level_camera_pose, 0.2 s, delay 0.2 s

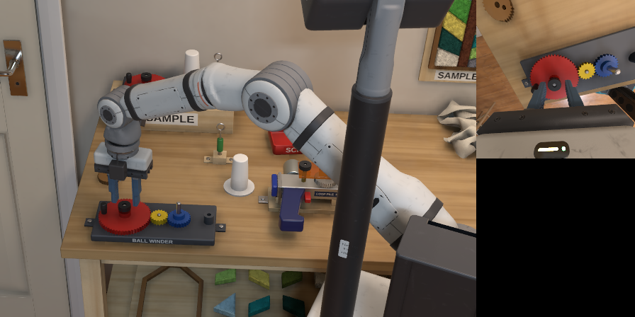R -195 1038 1326, 1 100 -1, 98 -1 -20, 36. Camera 1111, 2 57 82, 100 -4 0
R451760581501600499598499480036

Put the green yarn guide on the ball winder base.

R463750597501600500598499521042
